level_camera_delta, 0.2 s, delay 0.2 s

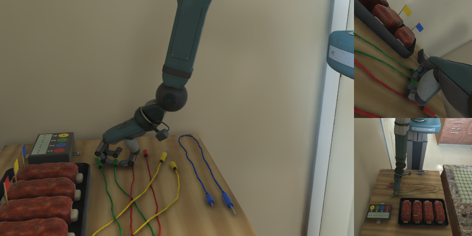R -157 442 923, -15 98 12, -99 -15 1, 7, tips 17 31 107, 18 62 108, 7 44 74. Base. Camera 444, 0 32 95, 100 0 0

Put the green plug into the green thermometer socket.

R500500500500500500493t500505500i500494500m500500500 B500500500
